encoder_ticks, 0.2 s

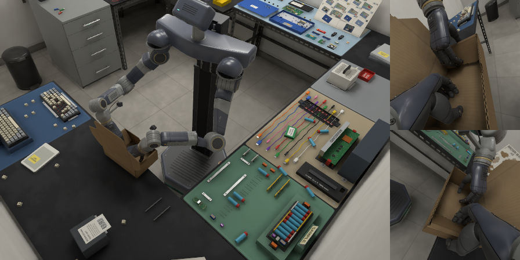R joints 46 46 -58 83 66 -91 -54, 489 -195 820, -6 -10 -99, 28 95 -11, 42, tips 15 21 124, 21 75 125, 4 80 125, -12 83 121, -27 80 109. L joints 12 47 -59 75 53 -66 -21, 515 -53 799, -1 1 -100, -42 91 1, 29, tips 15 -25 124, 21 -70 126, 4 -68 125, -12 -68 121, -27 -70 109. Torso joints 530. Base. Camera 1137 667 2075, -57 -34 -75, -54 84 3
2573,2576,1390,2990,2802,1012,1438,42,15,21,124,21,75,125,4,80,125,-12,83,121,-27,80,109,2187,2584,1372,2898,2648,1295,1809,29,15,-25,124,21,-70,126,4,-68,125,-12,-68,121,-27,-70,109,530,0,0,2048

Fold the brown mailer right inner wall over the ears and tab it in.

2555,2594,1379,2969,2800,1001,1412,28,15,30,122,21,70,124,4,74,125,-12,83,121,-27,80,109,2184,2584,1366,2885,2645,1290,1802,27,15,-25,124,21,-68,125,4,-67,125,-12,-68,121,-27,-69,109,530,0,0,2048
